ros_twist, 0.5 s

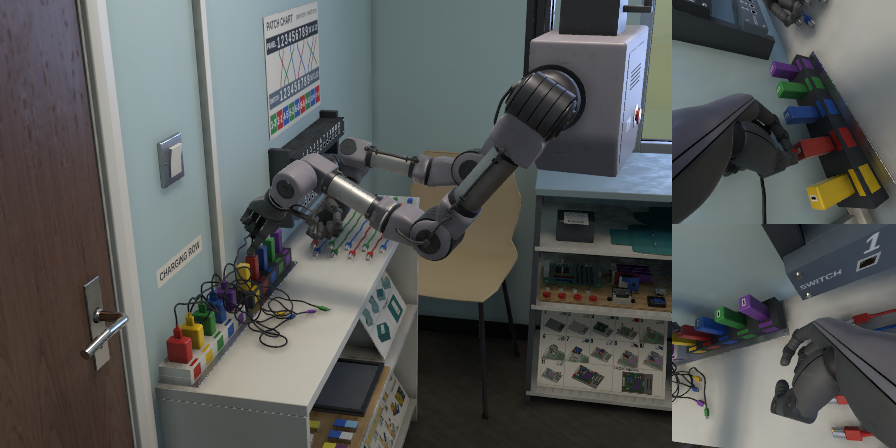R 603 3 75, -42 79 -46, 75 1 -66, 9, tips 16 29 108, 22 63 109, 5 43 74, -11 40 66, -27 38 59. L 676 226 114, 47 38 -80, -51 85 11, 0, tips 18 -38 125, 21 -50 118, 5 -34 76, -11 -33 67, -26 -33 61. Base. Camera -301 1665 785, 44 -83 -34, -89 -46 -3

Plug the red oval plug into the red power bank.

right_twist: {linear: {x: 0.000, y: 0.000, z: 0.000}, angular: {x: 0.00, y: 0.00, z: 0.00}}
right_gripper: {position: 0.010}
right_thumb: {thumb_x: 0.000, thumb_y: 0.000, thumb_z: 0.000}
right_index: {index_x: 0.000, index_y: 0.000, index_z: 0.000}
right_middle: {middle_x: 0.000, middle_y: 0.000, middle_z: 0.000}
right_ring: {ring_x: 0.000, ring_y: 0.000, ring_z: 0.000}
right_little: {little_x: 0.000, little_y: 0.000, little_z: 0.000}
left_twist: {linear: {x: 0.001, y: 0.002, z: -0.007}, angular: {x: 0.13, y: 0.03, z: 0.06}}
left_gripper: {position: 0.000}
left_thumb: {thumb_x: 0.000, thumb_y: 0.000, thumb_z: 0.000}
left_index: {index_x: 0.000, index_y: 0.000, index_z: 0.000}
left_middle: {middle_x: 0.000, middle_y: 0.000, middle_z: 0.000}
left_ring: {ring_x: 0.000, ring_y: 0.000, ring_z: 0.000}
left_little: {little_x: 0.000, little_y: 0.000, little_z: 0.000}
cmd_vel: {linear: {x: 0.000, y: 0.000}, angular: {z: 0.000}}
